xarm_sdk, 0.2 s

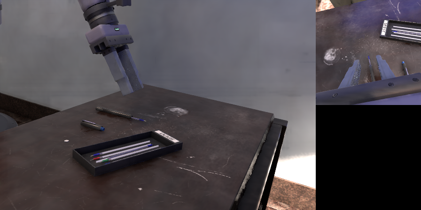R 596 75 77, 53 3 -85, 5 -100 0, 41. Camera 932 -522 259, -39 87 -30, 89 44 11
arm.set_servo_cartesian([595.6, 75.3, 77.5, -179.8, -32.3, 2.7])
arm.set_gripper_position(313)

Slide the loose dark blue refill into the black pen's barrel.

arm.set_servo_cartesian([592.3, 75.3, 85.8, -179.9, -29.9, 2.7])
